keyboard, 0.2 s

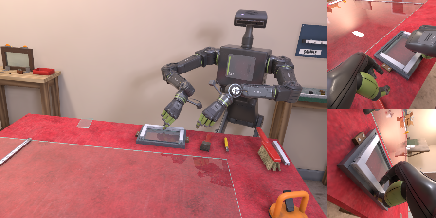R 44 560 1263, -53 85 0, -11 -6 -99, 5, tips 16 32 124, 16 59 126, 6 45 63, -10 43 55, -22 42 51. L 211 521 1222, -35 90 26, 57 -1 82, 18, tips 15 -24 125, 15 -70 125, 6 -43 75, -10 -40 66, -21 -39 60. Base. Camera 593, 2 35 94, 100 -7 0

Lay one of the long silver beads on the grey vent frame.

R> r1 x1 thumb -1 -15 4 index -2 14 4 L> x1
